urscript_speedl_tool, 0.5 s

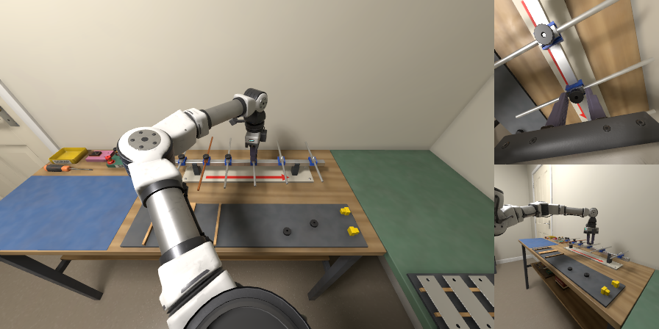R 28 453 564, 1 100 0, 20 0 98, 33. Base. Head 0 42. Camera 1367, 0 67 74, 100 0 0

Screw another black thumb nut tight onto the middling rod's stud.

speedl(in_tool([0.001, -0.001, -0.001, 0.01, 0.00, -0.48]), a=5)
rq_move(218)
set_base([0.000, 0.000, 0.000])
set_head([0.00, 0.00])
